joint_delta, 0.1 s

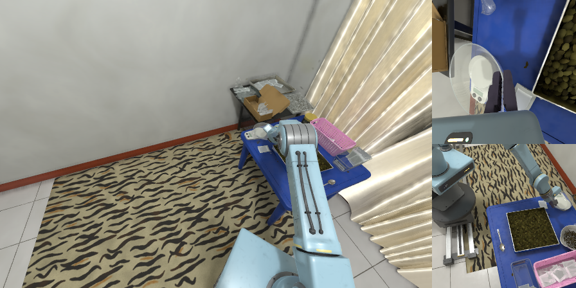R joints -27 71 -10 69 141 -2 90, 774 256 71, 64 12 -76, -27 -89 -36, 4. Torso joints 270. Base. Camera 7 223 813, 56 32 -77, 50 -87 0

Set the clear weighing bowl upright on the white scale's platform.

R508503511492497492497496 B500500500
